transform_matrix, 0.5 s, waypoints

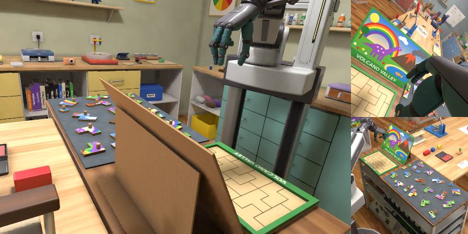R 620 125 296, 0 0 -100, 93 -37 0, 56, tips 15 12 122, 23 84 123, 6 82 123, -9 31 79, -18 32 71. Base. Camera 1194 398 360, -76 -56 -34, -62 78 9
matrix: 0.365 0.931 -0.002 0.620 0.931 -0.365 0.005 0.125 0.004 -0.003 -1.000 0.296; gripper: 0.056; thumb: 0.015 0.012 0.122; index: 0.023 0.084 0.123; middle: 0.006 0.082 0.123; ring: -0.009 0.031 0.079; little: -0.018 0.032 0.071
base: 0.000 0.000 0.000

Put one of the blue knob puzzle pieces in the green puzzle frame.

matrix: 0.683 0.730 -0.003 0.627 0.730 -0.683 -0.001 0.060 -0.002 -0.001 -1.000 0.243; gripper: 0.031; thumb: 0.015 0.024 0.122; index: 0.023 0.069 0.123; middle: 0.006 0.068 0.123; ring: -0.009 0.031 0.078
